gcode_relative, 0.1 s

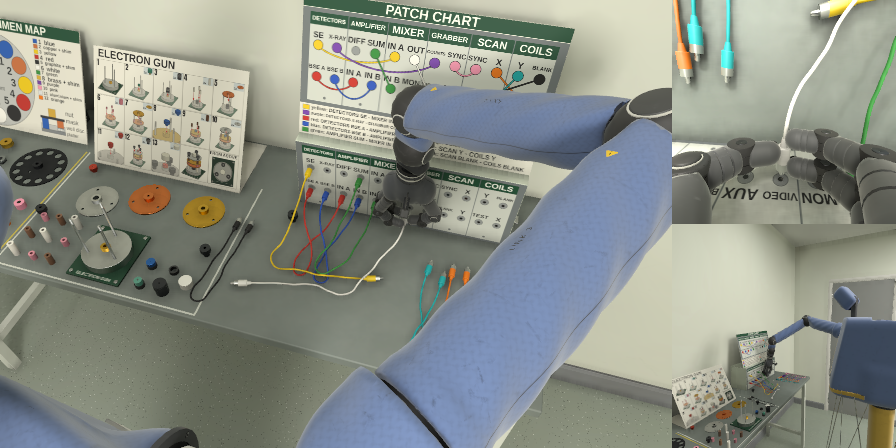R 856 -224 913, 17 0 -99, -2 100 0, 4, tips 0 -15 159, 15 10 160, -15 14 161. Base. Camera 24 -310 1843, 63 19 -75, 29 -96 0

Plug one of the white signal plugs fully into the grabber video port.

G91 G1 X2.0 Y0.6 Z-0.3 A0.2 B0.6 C-0.5 S0.0
